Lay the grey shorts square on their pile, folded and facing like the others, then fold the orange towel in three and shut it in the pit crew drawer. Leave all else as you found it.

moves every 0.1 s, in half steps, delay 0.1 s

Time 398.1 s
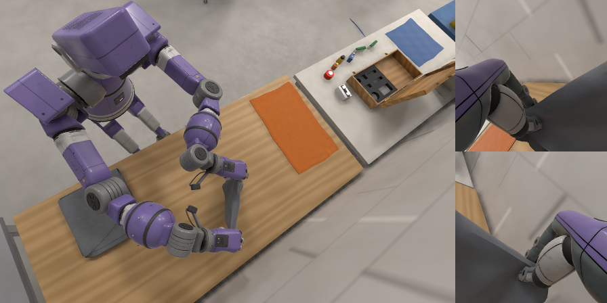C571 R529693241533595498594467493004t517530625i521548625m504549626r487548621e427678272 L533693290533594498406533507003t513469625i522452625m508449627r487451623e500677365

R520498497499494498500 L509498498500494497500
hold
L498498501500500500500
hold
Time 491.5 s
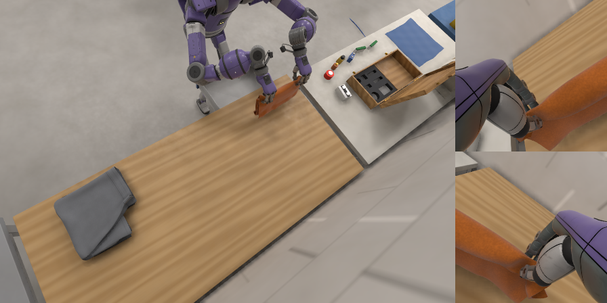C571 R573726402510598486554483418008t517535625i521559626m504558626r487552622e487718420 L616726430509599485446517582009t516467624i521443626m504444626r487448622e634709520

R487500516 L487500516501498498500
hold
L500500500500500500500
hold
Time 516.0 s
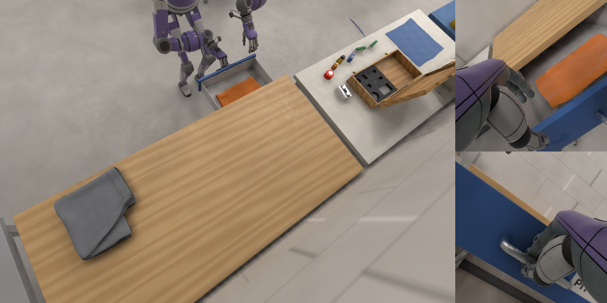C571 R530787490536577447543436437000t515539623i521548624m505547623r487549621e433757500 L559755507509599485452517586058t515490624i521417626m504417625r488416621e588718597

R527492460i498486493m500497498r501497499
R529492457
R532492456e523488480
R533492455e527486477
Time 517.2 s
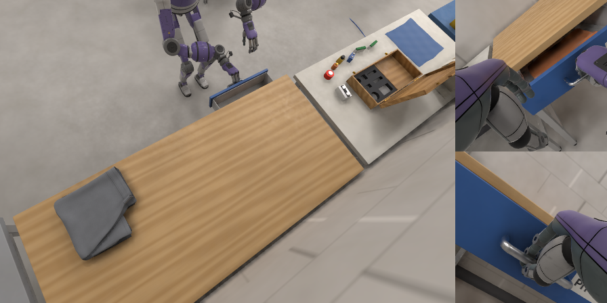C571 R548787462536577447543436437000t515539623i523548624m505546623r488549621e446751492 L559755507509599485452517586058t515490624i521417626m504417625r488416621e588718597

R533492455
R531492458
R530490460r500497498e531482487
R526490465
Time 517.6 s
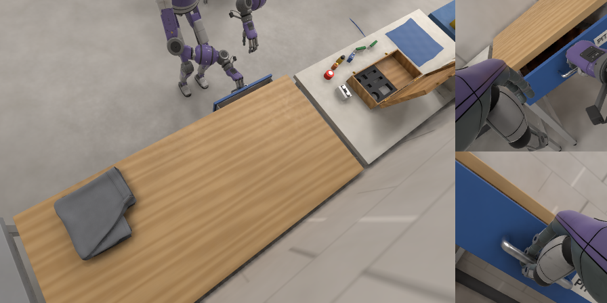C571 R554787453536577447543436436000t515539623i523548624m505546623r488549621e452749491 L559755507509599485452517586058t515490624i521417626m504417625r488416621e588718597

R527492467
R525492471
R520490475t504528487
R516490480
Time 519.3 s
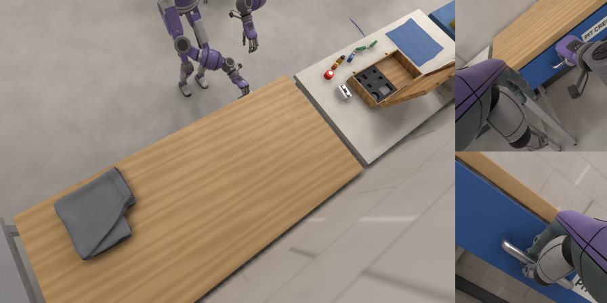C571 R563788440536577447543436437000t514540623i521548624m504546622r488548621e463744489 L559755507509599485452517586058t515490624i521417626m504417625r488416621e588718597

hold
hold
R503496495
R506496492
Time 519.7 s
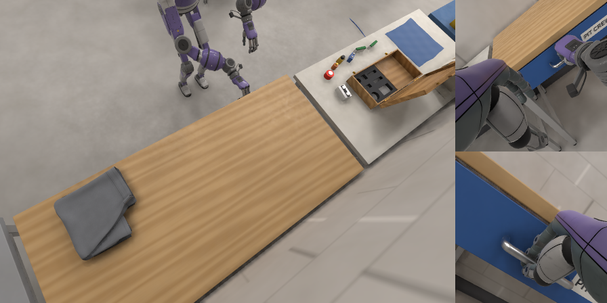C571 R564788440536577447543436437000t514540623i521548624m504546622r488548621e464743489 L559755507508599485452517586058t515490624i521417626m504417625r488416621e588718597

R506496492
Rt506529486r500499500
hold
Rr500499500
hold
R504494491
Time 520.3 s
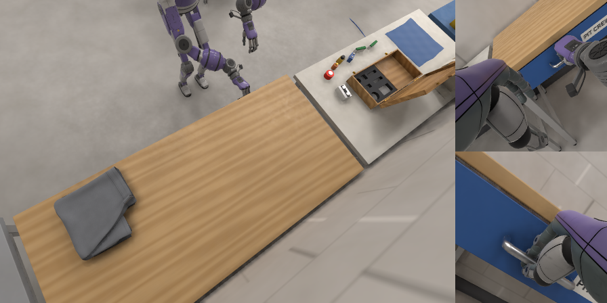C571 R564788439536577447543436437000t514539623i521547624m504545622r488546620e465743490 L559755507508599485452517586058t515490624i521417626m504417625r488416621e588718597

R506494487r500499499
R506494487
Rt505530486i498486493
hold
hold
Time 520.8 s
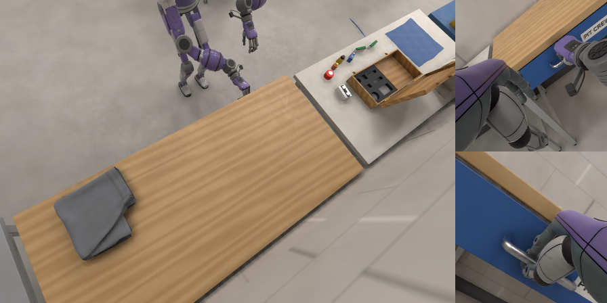C571 R564788439536577447543436437000t514539623i521546624m504545622r488545619e465743490 L559755507509598485452517586058t515490624i521417626m504417625r488416621e588718597

R502492494t502516494i499493497m500498499
R501492496t501500500i499500500m500499500
R498494499t500499500i500501500m500501500r500501500
R497494501t500500499i499502500m500502500r500502500
R496498502t500501499i500504500m500504500r500503500
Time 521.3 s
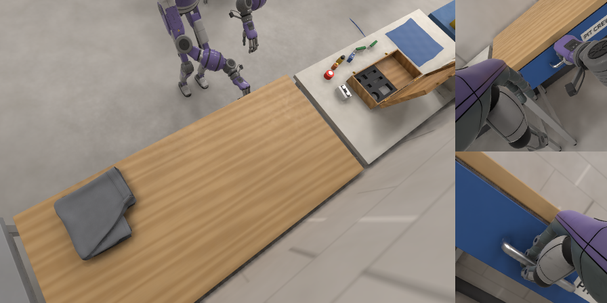C571 R564787439536576447543435437000t514535624i521547624m504545622r488545619e465743490 L559755507508599485452517586058t515490624i521417626m504417625r488416621e588718597

Rt500500499m500504500r500504500e497496493
Rt500494499i501513501m500512501r499514501
Rt501486500i500514501m500515502r499518502
Rt501485500i500516501m500514502
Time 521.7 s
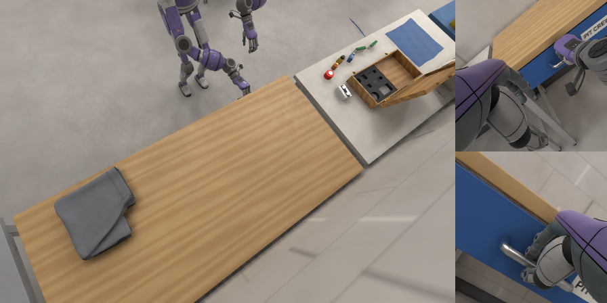C571 R564787439536577447543436437008t514531623i522555624m504554623r488554620e464742489 L559755507508599485452517586058t515490624i521417626m504417625r488416621e588718597

Rt501493501i499510501m500514503r500511501
Rt500501501i500506501m500515504
R501498498m500516503r500506501
R499490502m500516503r500505501
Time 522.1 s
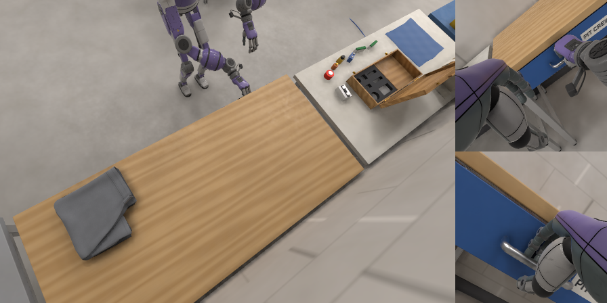C571 R563787440536577447543436436027t515522624i521568626m504561623r487567621e464743489 L559755507508598485452517586058t515490624i521417626m504417625r488416621e588718597

R496482507m500517503
R492476512t500501500m500516503r500501500
R488470518r500499500
R483464522
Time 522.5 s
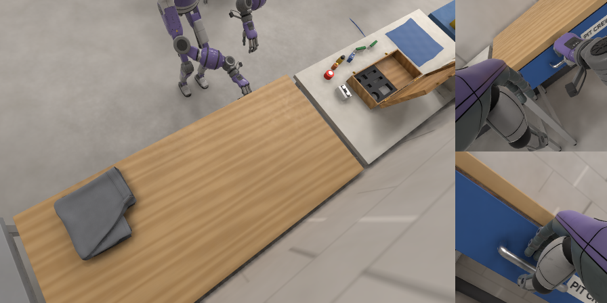C571 R563784442536576447543436437032t515524625i521569626m504573625r487571622e461743488 L559755507508598485452517586058t515490624i521417626m504417625r488416621e588718597

R482466524m500495500
R488476518m500491499
Rm500491499
hold
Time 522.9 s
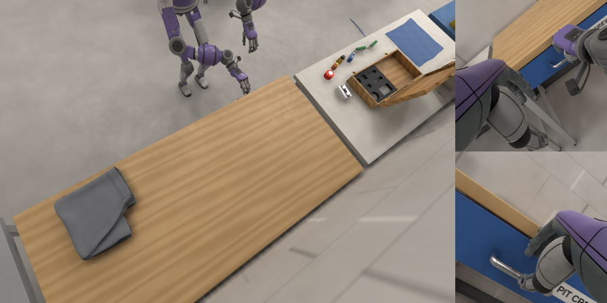C571 R559777446536577447543436437031t515524624i521569626m504573626r487570622e456744486 L559755507508599485452517586058t515490624i521417626m504417625r488416621e588718597

hold
hold
hold
R481488507503498502500t500495500i500506500m500505500r500505500e478494486
R459474514507496504500t500489500i500511500m500510500r500510500e453490476
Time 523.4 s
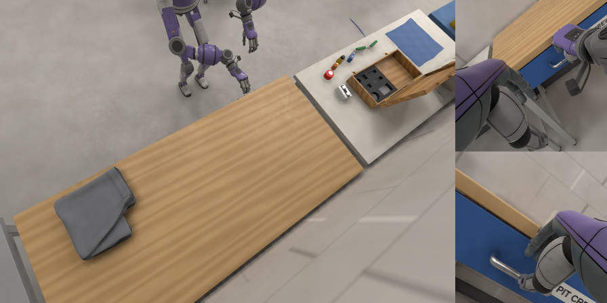C571 R559777446536577447543436437030t515524624i521569626m504570625r487570622e456744486 L559755507508599485452517586058t515490624i521417626m504417625r488416621e588718597

R443466517508496506500t500484500i500516500m500515500r500513500e439488473
R434466519510496507500t500484500i500515500m500515500r500514500
R426466520512494511500r500511500
R422468520514494512500
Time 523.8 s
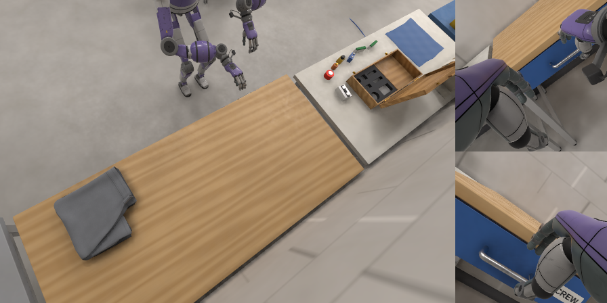C571 R546770451534582454548442434064t515507625i521587626m504586626r487586622e440740480 L559755507508599485452517586058t515490624i521417626m504417625r488416621e588718597

R417470519515496513500e426470474
R417472519515496513500e429464476
R420476516515496513500
R423478514515496513500
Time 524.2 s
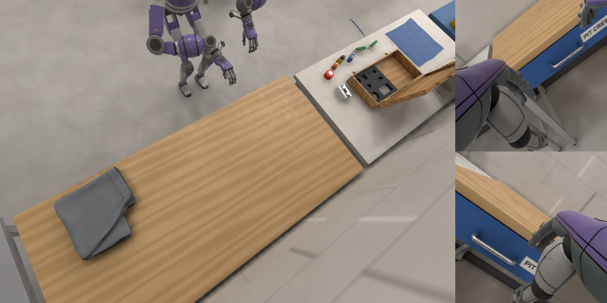C571 R531765455529588463554453431070t515504625i521589626m504589625r487590622e428736476 L559755507508599485452517586058t515490624i521417626m504417625r488416621e588718597

R433484510514496512500
R442488507512498511500
R466494504
R490500501503500502500
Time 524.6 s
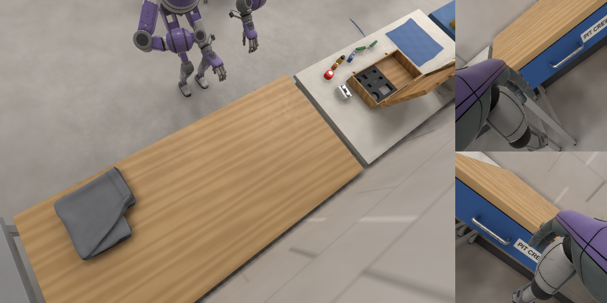C571 R516761457523593472560464428070t515504625i521589626m504589625r487590622e415729474 L559755507508598485452517586058t515490624i521417626m504417625r488416621e588718597

hold
hold
E498499
E482488
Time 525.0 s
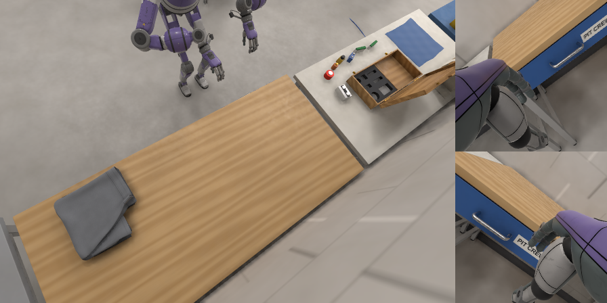C571 R514761457522594474560466428070t515504625i521589626m504589625r487590622e414728474 L559755507508599485452517586058t515490624i521417626m504417625r488416621e588718597

E452469
E418446
E391427
E378418
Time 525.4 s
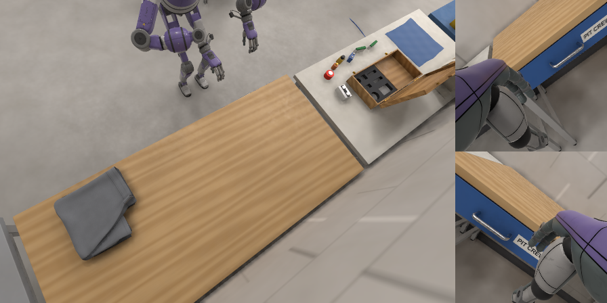C571 R514761457522594474560466428070t515504625i521589626m504589625r487590622e414728474 L559755507508599485452517586058t515490624i521417626m504417625r488416621e588718597

E384423
E408439
E442462
hold
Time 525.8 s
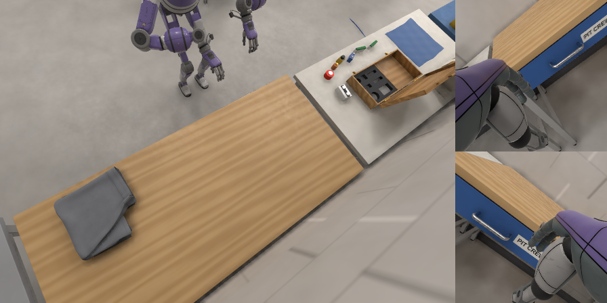C571 R514761457522594474560466428070t515504625i521589626m504589625r487590622e414728474 L559755507508599485452517586058t515490624i521417626m504417625r488416621e588718597

hold
hold
hold
hold
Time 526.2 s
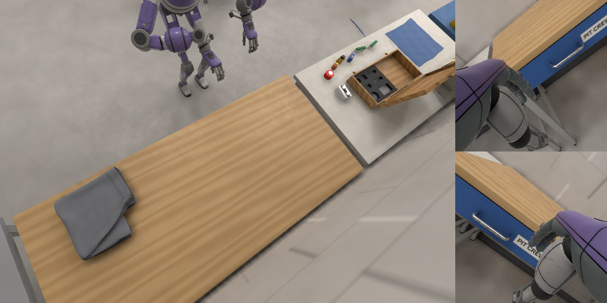C571 R514761457522594474560466428070t515504625i521589626m504589625r487590622e414728474 L559755507508599485452517586058t515490624i521417626m504417625r488416621e588718597

hold
hold
hold
hold
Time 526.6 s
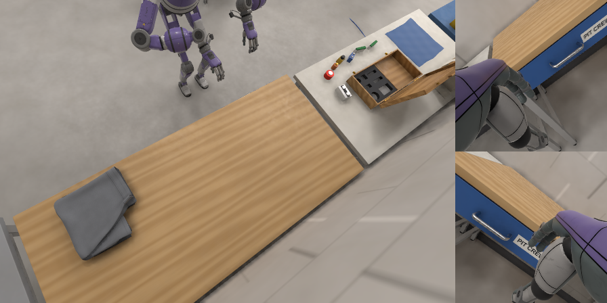C571 R514761457522594474560466428070t515504625i521589626m504589625r487590622e414728474 L559755507508599485452517586058t515490624i521417626m504417625r488416621e588718597

hold
hold
hold
hold
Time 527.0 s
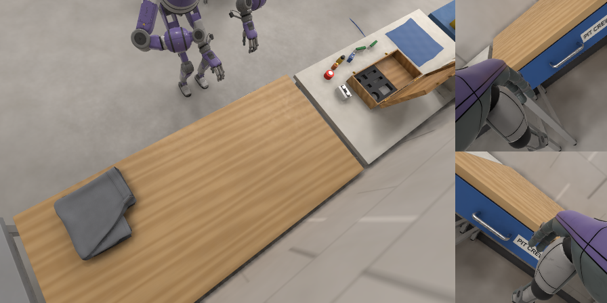C571 R514761457522594474560466428070t515504625i521589626m504589625r487590622e414728474 L559755507508599485452517586058t515490624i521417626m504417625r488416621e588718597

done
